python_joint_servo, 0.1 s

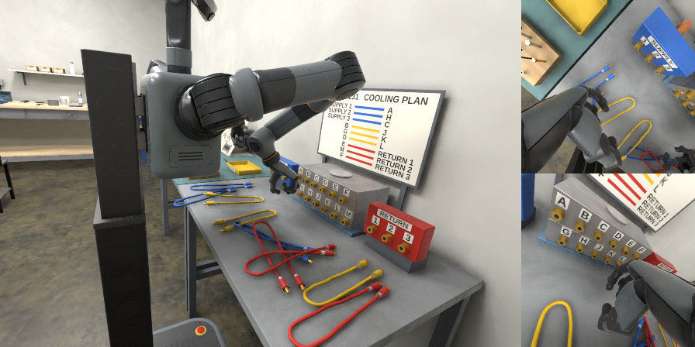R joints 104 36 -105 117 -115 80 -49, 412 -19 929, -2 -1 -100, 91 -41 -1, 13, tips 17 26 107, 26 67 109, 6 44 75, -13 40 67. L joints 88 118 -106 118 -55 70 -92, 384 280 1054, -9 -87 -48, -4 -48 88, 30, tips 17 -15 108, 27 -78 109, 6 -44 75, -13 -40 67. Torso joints 686. Base. Camera -91 -737 1279, 46 83 -30, 88 -46 8
right.servo_j([1.812, 0.623, -1.830, 2.039, -2.013, 1.405, -0.848])
right.gripper.move(0.013)
right.move_thumb(0.017, 0.026, 0.107)
right.move_index(0.026, 0.067, 0.109)
right.move_middle(0.006, 0.044, 0.075)
right.move_ring(-0.013, 0.040, 0.067)
left.servo_j([1.543, 2.067, -1.843, 2.057, -0.959, 1.216, -1.605])
left.gripper.move(0.030)
left.move_thumb(0.017, -0.015, 0.108)
left.move_index(0.027, -0.078, 0.109)
left.move_middle(0.006, -0.044, 0.075)
left.move_ring(-0.013, -0.040, 0.067)
torso.move(0.686)
base.move(0.000, 0.000, 0.000)

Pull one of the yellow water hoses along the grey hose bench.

right.servo_j([1.803, 0.595, -1.850, 2.032, -2.101, 1.323, -0.924])
right.move_thumb(0.018, 0.026, 0.107)
right.move_middle(0.006, 0.043, 0.075)
right.move_ring(-0.013, 0.041, 0.067)
left.servo_j([1.541, 2.086, -1.839, 2.081, -0.967, 1.212, -1.600])
left.move_thumb(0.017, -0.014, 0.108)
left.move_index(0.026, -0.078, 0.109)
left.move_ring(-0.013, -0.041, 0.066)
